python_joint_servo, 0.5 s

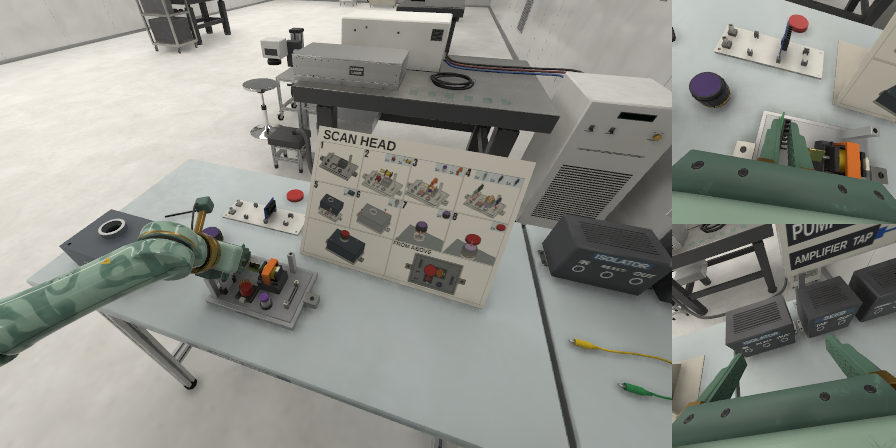R joints 77 106 -84 120 59 -46 -111, 431 -566 187, 72 -26 -65, -34 -94 0, 110. L joints 41 53 -52 116 54 -73 -117, 526 239 60, 63 -15 -76, -24 -97 0, 11. Torso joints 350. Base. Camera 144 5 531, 72 5 -69, 7 -100 0
right.servo_j([1.342, 1.857, -1.472, 2.086, 1.022, -0.800, -1.930])
right.gripper.move(0.110)
left.servo_j([0.721, 0.931, -0.899, 2.022, 0.936, -1.281, -2.047])
left.gripper.move(0.011)
torso.move(0.350)
base.move(0.000, 0.000, 0.000)

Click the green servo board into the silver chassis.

right.servo_j([1.342, 1.852, -1.470, 2.085, 1.024, -0.808, -1.928])
left.servo_j([0.704, 0.922, -0.909, 1.991, 0.909, -1.245, -2.064])
left.gripper.move(0.000)
